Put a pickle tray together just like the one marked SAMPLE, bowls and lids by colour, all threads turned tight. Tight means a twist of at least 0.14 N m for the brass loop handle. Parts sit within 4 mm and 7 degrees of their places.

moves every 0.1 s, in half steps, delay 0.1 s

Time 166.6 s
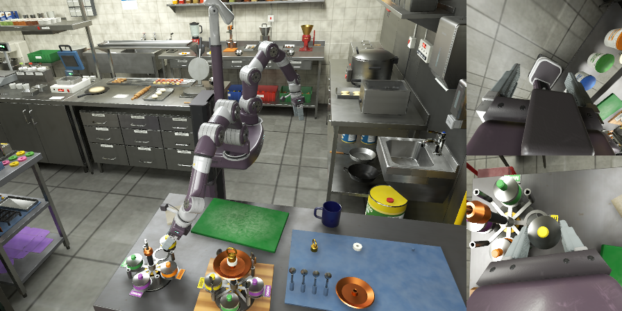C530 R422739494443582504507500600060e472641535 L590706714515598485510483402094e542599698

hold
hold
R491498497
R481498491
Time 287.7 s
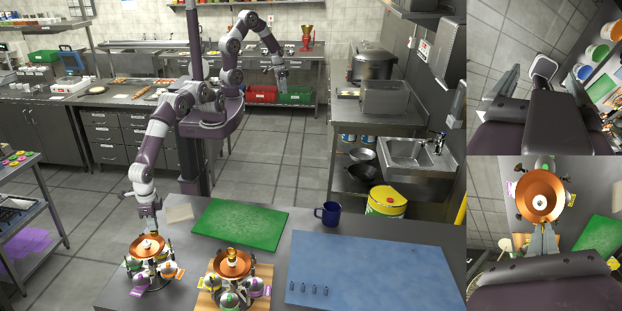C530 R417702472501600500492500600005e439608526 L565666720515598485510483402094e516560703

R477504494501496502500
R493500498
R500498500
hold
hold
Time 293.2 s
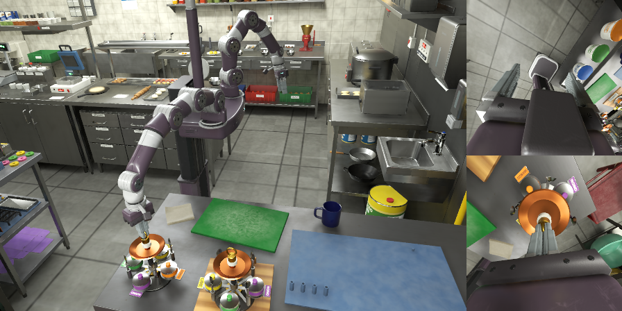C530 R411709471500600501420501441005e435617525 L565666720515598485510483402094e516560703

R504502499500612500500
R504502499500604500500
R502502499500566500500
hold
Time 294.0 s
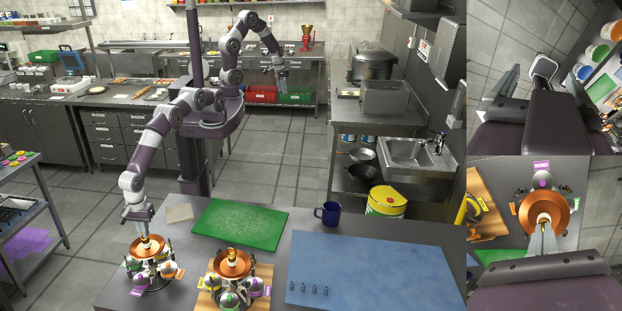C530 R411709472500600501401500517007e436616525 L565666720515598485510483402094e516560703

R502502499500500500540
R500500500500500500511
R500498500
hold
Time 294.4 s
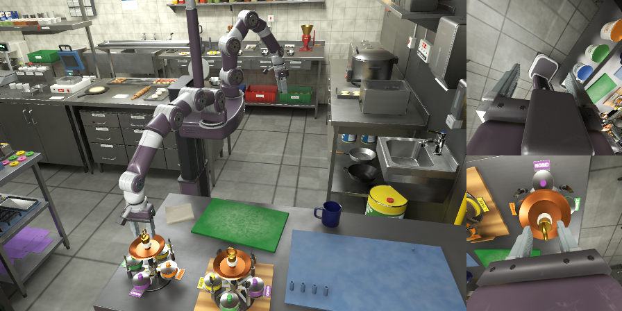C530 R411709471500600501401500517049e436617525 L565666720515598485510483402094e516560703

R500498500500476500500
R500500500500432500500
R500500500500402500500
R500498500500392500500
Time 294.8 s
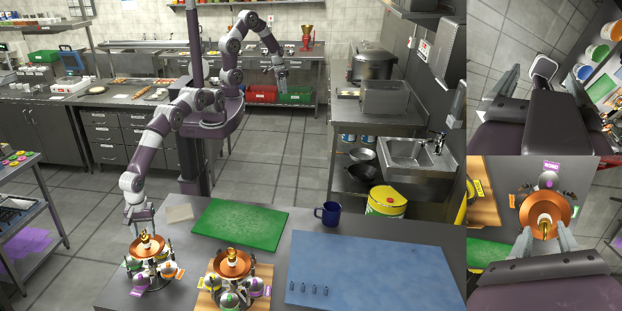C530 R411709471500600501403500475049e436617525 L565666720515598485510483402094e516560703

R498498501500390500500
R499500502500390500500
R501500502500390500500
R500498500500392500500
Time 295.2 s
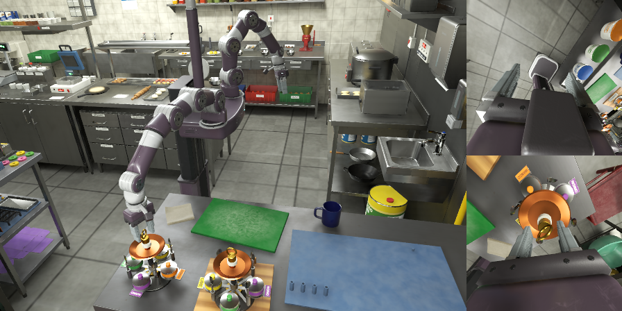C530 R411709471500600501453501412049e436616525 L565666720515598485510483402094e516560703

R500498500500392500500
R500500500502390499500
R501500502502390499500
R501500502500390500500
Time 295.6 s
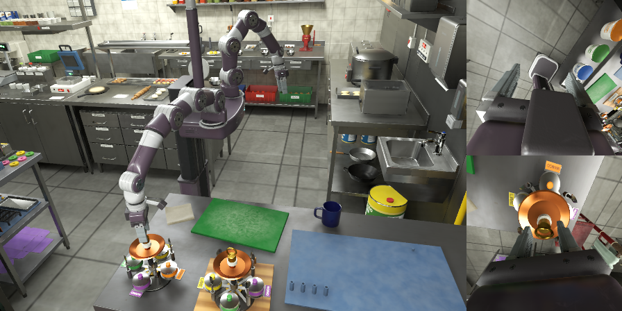C530 R411709471500600501533501406049e436617525 L565666720515598485510483402094e516560703

R498498501500390500500
R498498501500390500500
R500498500500392500500
R500500500500390500500
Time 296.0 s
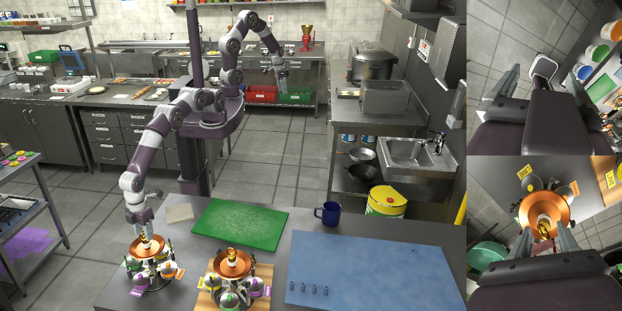C530 R411709471500600500592500460049e436616525 L565666720515598485510483402094e516560703

R501500502500390500500
R501498502501392502500
R500498500501392502500
R500500500500390500500
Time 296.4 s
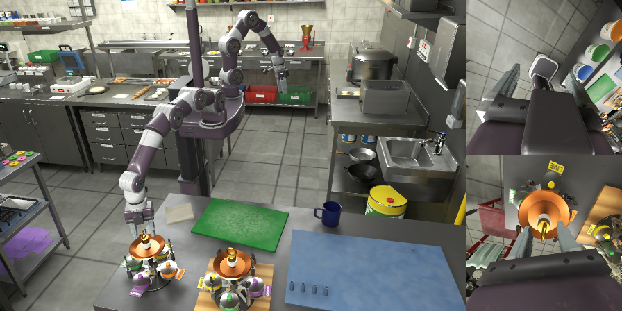C530 R411709471500600500592500540049e436616525 L565666720515598485510483402094e516560703

R500500500500390500500
R500500500500390500500
R500498500500390500500
R500498500500390500500
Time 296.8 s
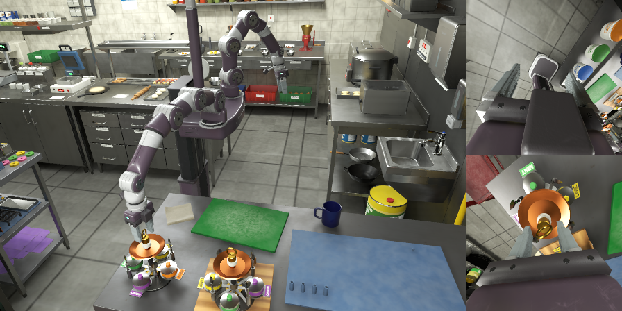C530 R411709471500600500533500594049e436616525 L565666720515598485510483402094e516560703

R500498500500392500500
R501500502500392500500
R499500502498390501500
R498498501498390501500
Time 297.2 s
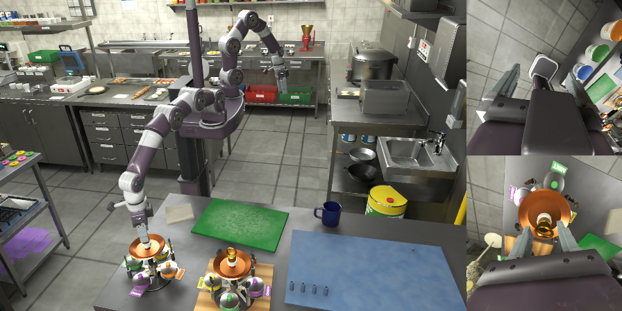C530 R411709471501600500454500589049e436616525 L565666720515598485510483402094e516560703

R500498500501416502500
R500498500501458502500
hold
R501500502
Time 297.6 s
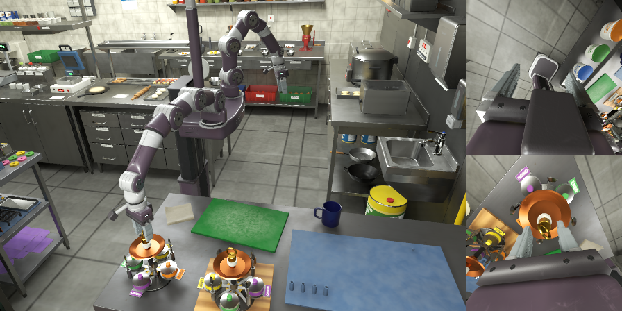C530 R411709471500600500423500564049e436616525 L565666720515598485510483402094e516560703

R501500502499502498460
R500498500499502498460
R500498500500500500460
hold
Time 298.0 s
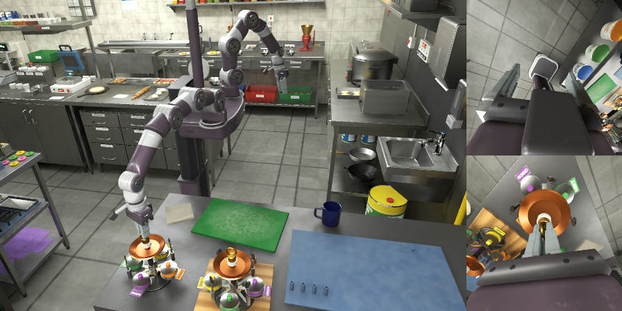C530 R411709471501600500423500564005e436616525 L565666720515598485510483402094e516560703

hold
hold
R502500499500526500500
R502500499500568500500
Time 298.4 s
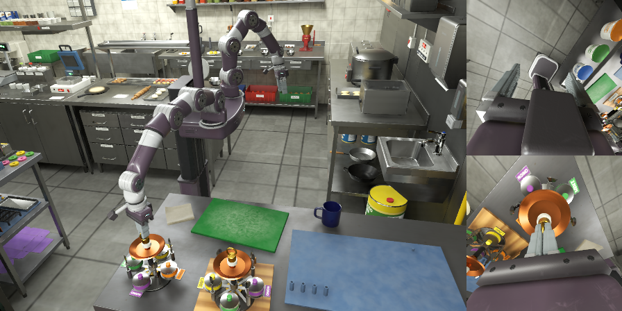C530 R411709471500600500428500570005e436616525 L565666720515598485510483402094e516560703

R500500500500598500500
R500500500500610500500
R500500500500610500500
R500500500500610500500
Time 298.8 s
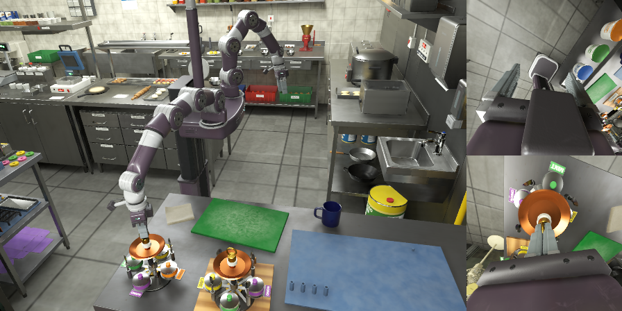C530 R411709471500600501497499600005e436616525 L565666720515598485510483402094e516560703

R500500500498610501500
R501500502498608501500
R501500502500608500500
R501500502500610500500
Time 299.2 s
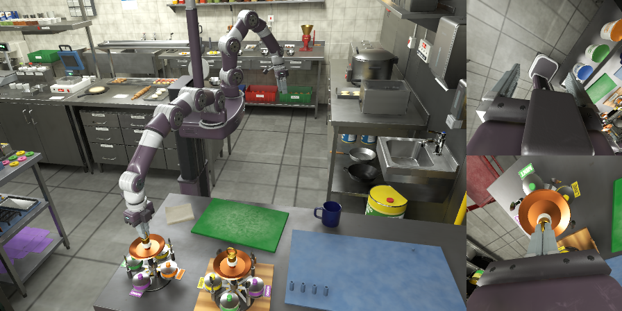C530 R411709471500600501572500570005e436616525 L565666720515598485510483402094e516560703

R501500502500610500500
R501500502500610500500
R501500502500610500500
R501500502498610501500
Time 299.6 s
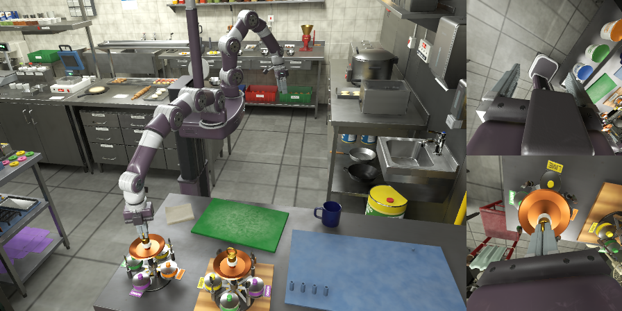C530 R411709471500600501600500495005e436617525 L565666720515598485510483402094e516560703

R503500503498610501500
R503500503500610500500
R503500503500610500500
R503500503498610501500
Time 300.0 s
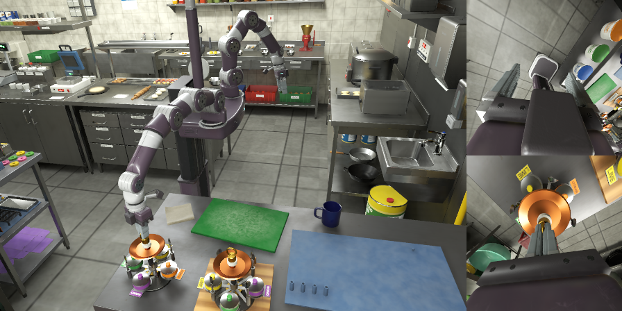C530 R411709471500600501564501423005e436617525 L565666720515598485510483402094e516560703

R502500501500610500500
R502500501500610500500
R502500501500610500500
R502500501500610500500
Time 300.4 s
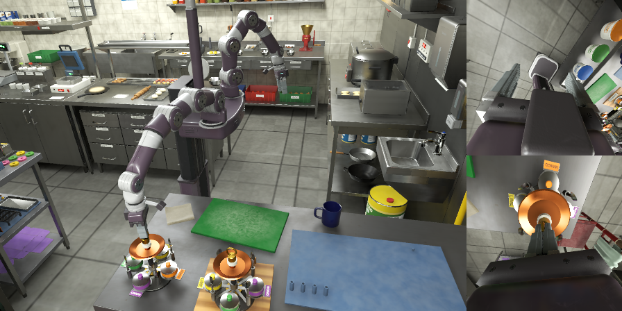C530 R411709471500600501487501401005e436617525 L565666720515598485510483402094e516560703

R504500501500610500500
R504500501500610500500
R504500501500608500500
R502500499500608500500
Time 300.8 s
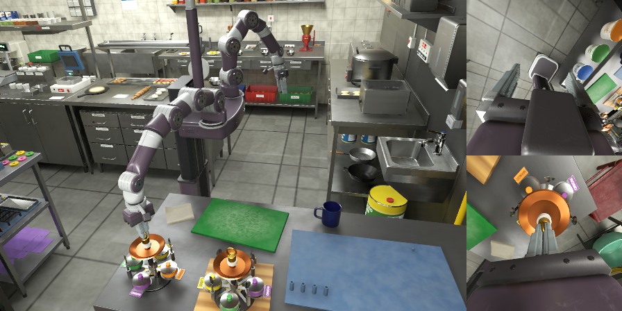C530 R411709471500600501419501442005e436617525 L565666720515598485510483402094e516560703

R502500499500610500500
R502500499500610500500
R502500499500586500500
R502500499500542500500
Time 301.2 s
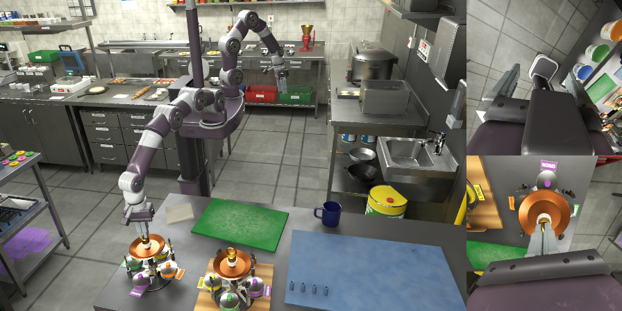C530 R411709471500600501401500513005e436617525 L565666720515598485510483402094e516560703

hold
hold
R502500499500500500540
R502500499500500500540
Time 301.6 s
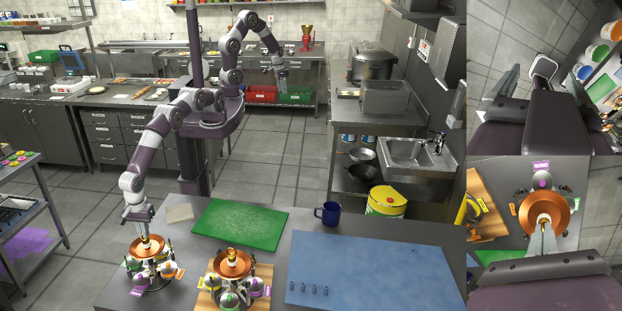C530 R411709471500600501402500518011e436617525 L565666720515598485510483402094e516560703

R502500499500500500539
hold
R500498500500492500500
R499498502500454500500
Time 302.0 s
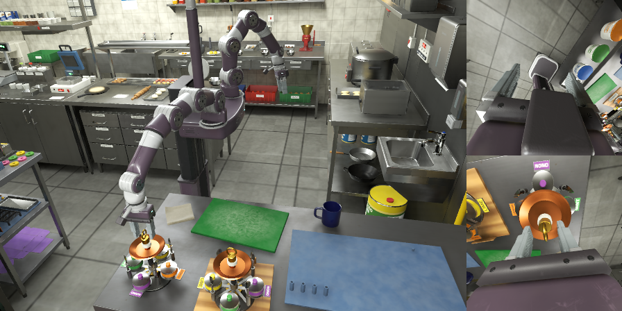C530 R411709471500600501401500516050e436617525 L565666720515598485510483402094e516560703

R499498502500414500500
R500498500500394500500
R500500500500392500500
R500500500500390500500
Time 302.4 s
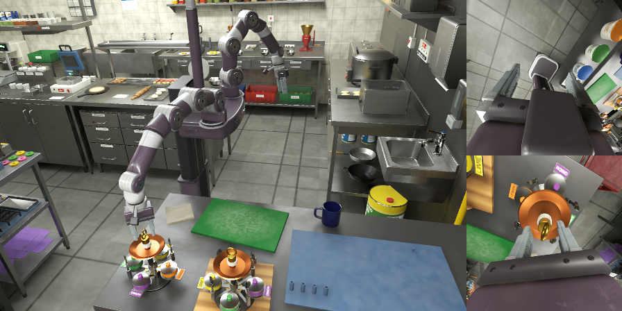C530 R411709471500600501415501447050e436617525 L565666720515598485510483402094e516560703

R501498502500390500500
R501498502500390500500
R501500502500390500500
R500500500500392500500
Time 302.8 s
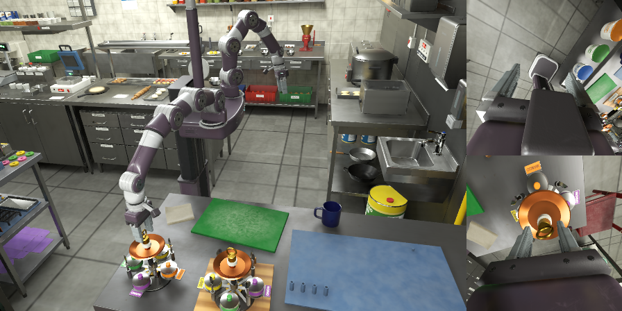C530 R411709471500600501482501402050e436617525 L565666720515598485510483402094e516560703

R500498500500392500500
R500498500502392499500
R501500502502392499500
R501500502500390500500
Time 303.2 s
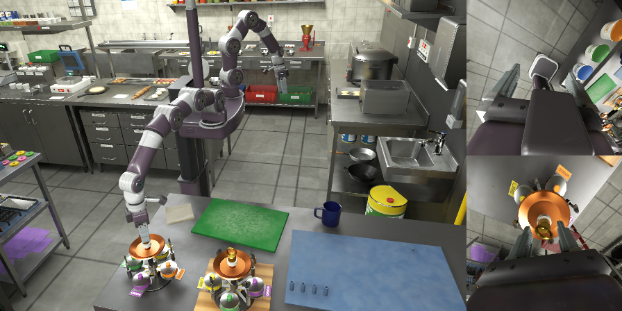C530 R411710471500600501559501419050e436617525 L565666720515598485510483402094e516560703

R498498501500390500500
R498498501500390500500
R501498502500392500500
R501498502500392500500
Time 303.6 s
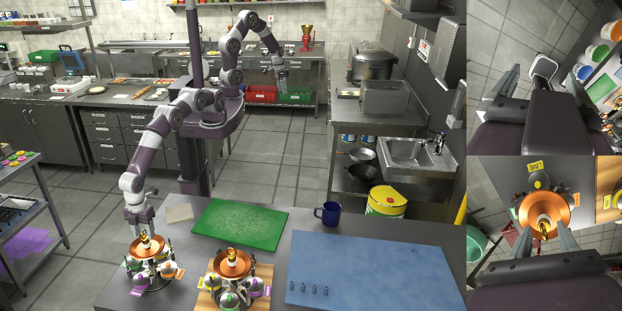C530 R411709471500600501599500489050e436617525 L565666720515598485510483402094e516560703

R500498500501390502500
R500500500501390502500
R502500499500390500500
R500498500500390500500
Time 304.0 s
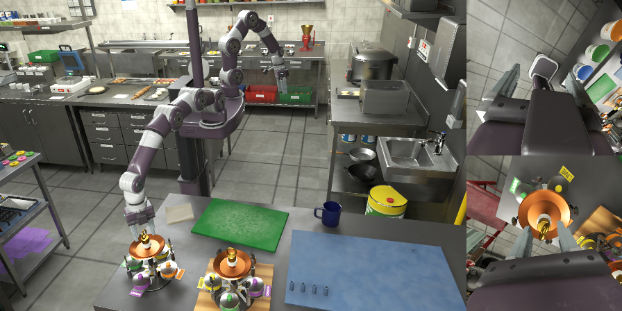C530 R411710471500600501576500565050e436617525 L565666720515598485510483402094e516560703

R500498500500390500500
R501498502500390500500
R501500502500390500500
R500498500500392500500
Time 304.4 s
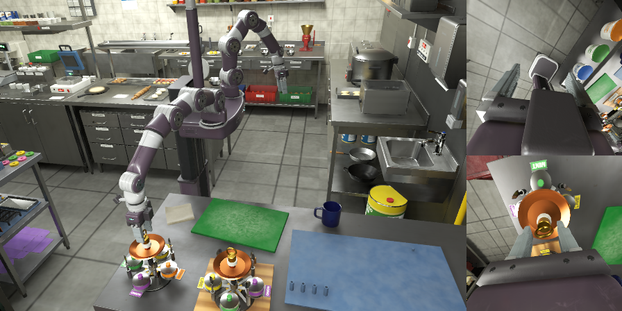C530 R411709471500600501504499600050e436617525 L565666720515598485510483402094e516560703

R500498500500390500500
R500498500500390500500
R501500502500398500500
R501500502498436501500
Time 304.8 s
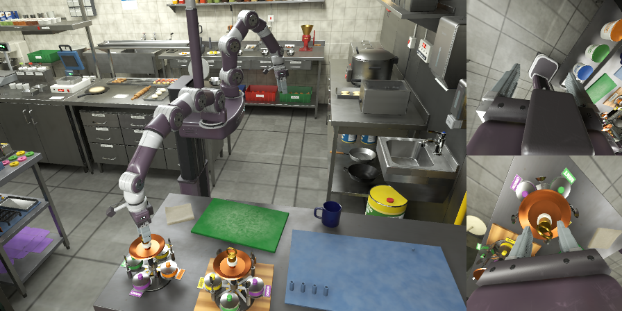C530 R411709471500600501431500572050e436617525 L565666720515598485510483402094e516560703

hold
R500498500500498500500
R500498500500500500460
R500498500500500500460
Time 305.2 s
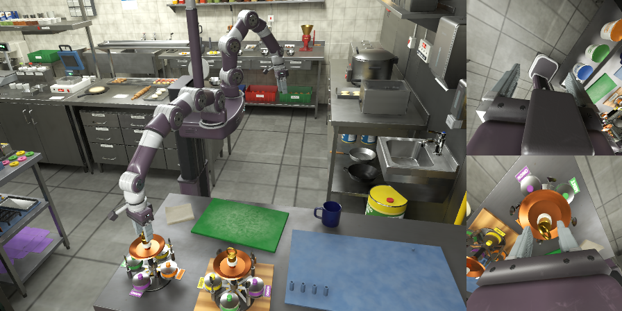C530 R411709471500600500424500565048e436617525 L565666720515598485510483402094e516560703

R501500502500500500460
R500500500500502500482
hold
R502500499500500500500
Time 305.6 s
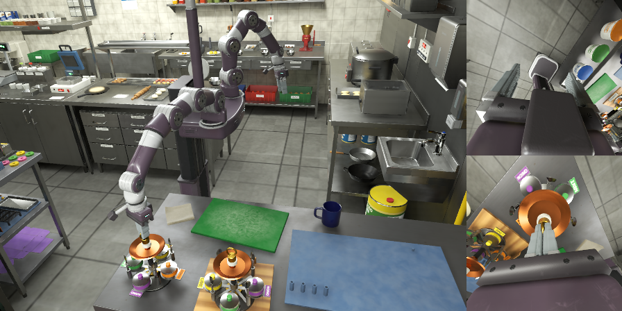C530 R411709471500600500424500565005e436617525 L565666720515598485510483402094e516560703

R502500499500506500500
R502500499499546498500
R502500499499588498500
R500500500500606500500
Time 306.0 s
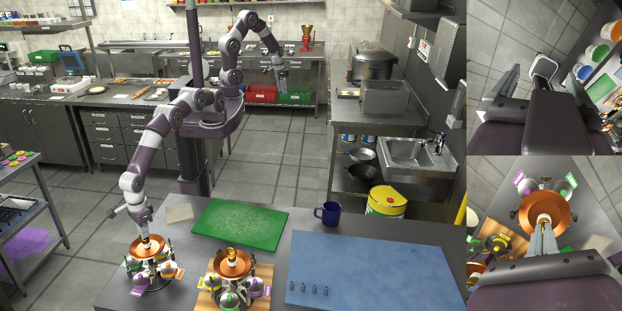C530 R411709471500600500449500586005e436617525 L565666720515598485510483402094e516560703

R500500500500610500500
R500500500500610500500
R500500500500608500500
R501500502498608501500
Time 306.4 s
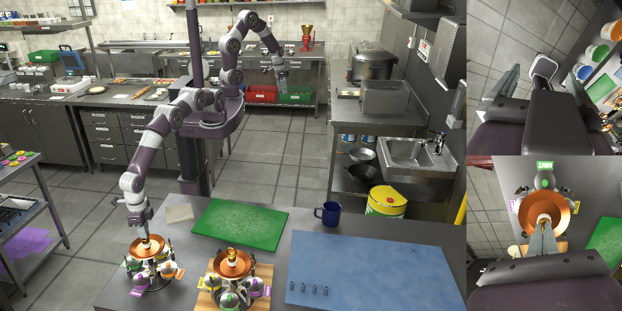C530 R411709471500600501528499596005e436617525 L565666720515598485510483402094e516560703

R501500502498610501500
R501500502500610500500
R501500502499610498500
R501500502498610501500
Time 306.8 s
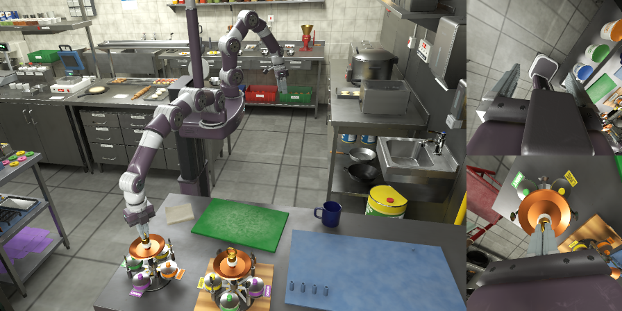C530 R411709471500600501590500545005e436617525 L565666720515598485510483402094e516560703

R501500502498610501500
R501500502498608501500
R501500504498610501500
R503500503498610501500
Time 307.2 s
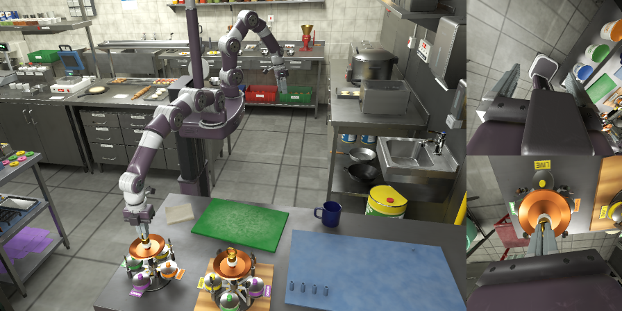C530 R411710471500600501593501464005e436617525 L565666720515598485510483402094e516560703

R503500503498610501500
R503500503498610501500
R503500503498610501500
R502500501500608500500
